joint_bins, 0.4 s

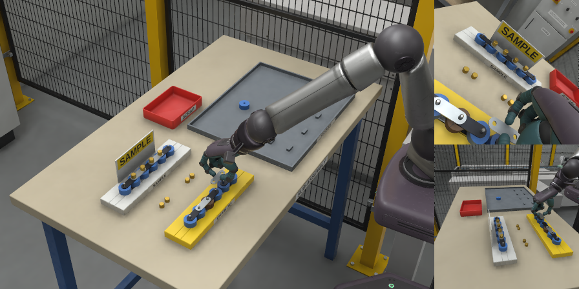R joints -54 32 -24 102 -29 23 66, 532 259 65, 0 0 -100, 100 -8 0, 6, tips 18 32 106, 19 60 108, 6 45 63, -10 42 56, -22 42 51. Torso joints 643. Camera -27 1287 1125, 37 -68 -63, -88 -48 0

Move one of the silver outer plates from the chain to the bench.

183 144 152 106 142 116 85 0 128 128 128 128 128 128 128 128 128 128 128 128 128 128 128 128
